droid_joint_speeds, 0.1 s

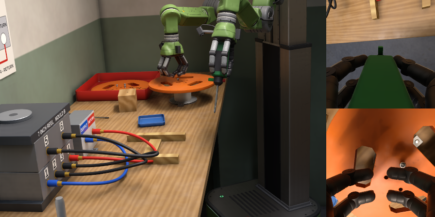R joints -27 -38 75 61 142 118 -25, 386 -31 112, 4 5 -100, -97 -22 -5, 17, tips 18 -17 131, 18 16 131, -18 16 131, -18 -16 131. L joints 42 -18 67 72 40 -118 49, 442 523 251, 32 28 -91, -56 -71 -42, 35, tips 19 25 146, 18 -26 146, -18 -25 146, -18 24 146. Torso joints 810. Base. Camera 1111 1885 617, -31 -90 -30, -93 35 -7

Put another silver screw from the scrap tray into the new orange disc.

[0.42, 0.08, -0.03, -0.04, 0.15, -0.48, 0.40, 0.87, 0.000, 0.000, 0.000, 0.000, 0.000, 0.000, 0.000, 0.000, 0.000, 0.000, 0.000, 0.000, 0.01, -0.04, -0.01, 0.04, -0.01, 0.02, -0.02, 0.84, 0.000, 0.000, 0.000, 0.000, 0.000, 0.000, 0.000, 0.000, 0.000, 0.000, 0.000, 0.000, 0.012, 0.000, 0.000, 0.00]
